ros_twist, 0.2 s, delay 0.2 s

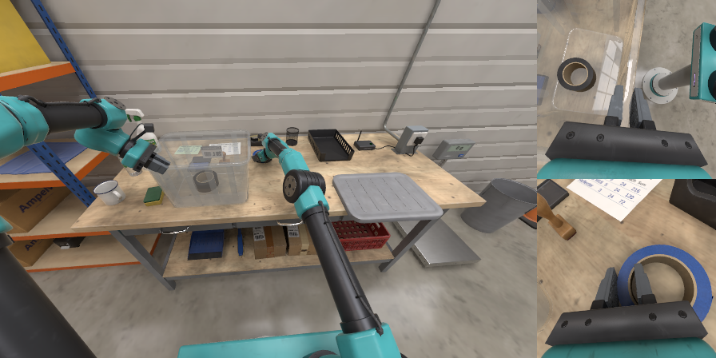R 940 -2 924, 52 63 -58, 77 -64 0, 26. L 578 318 1140, 3 -71 -71, -100 -3 -2, 14. Camera 54 -6 1510, 76 -6 -65, -8 -100 0

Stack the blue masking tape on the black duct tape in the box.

right_twist: {linear: {x: -0.001, y: -0.001, z: 0.056}, angular: {x: 0.00, y: 0.00, z: 0.00}}
right_gripper: {position: 0.000}
left_twist: {linear: {x: 0.000, y: 0.000, z: 0.000}, angular: {x: 0.00, y: 0.00, z: 0.00}}
left_gripper: {position: 0.000}
